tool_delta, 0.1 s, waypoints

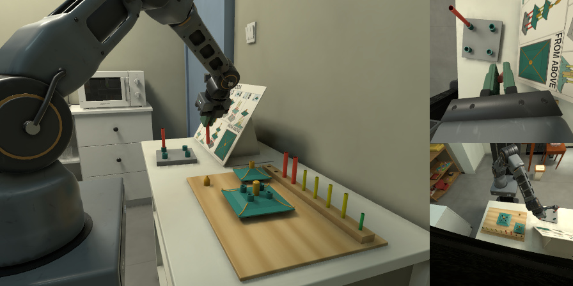R -26 163 871, -28 80 52, 87 -1 48, 11. Base. Camera 320, 0 27 96, 100 0 0

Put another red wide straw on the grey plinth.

R542485532500500500489 B500500500
